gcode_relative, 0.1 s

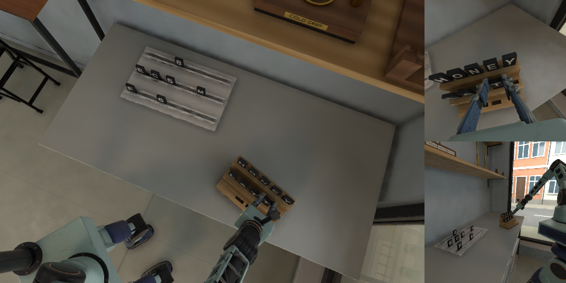R 621 -91 149, 61 20 -77, 32 -95 0, 35. Base. Camera 408 -64 1147, 16 24 -96, 86 -51 1

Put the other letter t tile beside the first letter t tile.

G91 G1 X-0.3 Y-0.1 Z-2.1 A0.0 B0.0 C0.0 S25.8
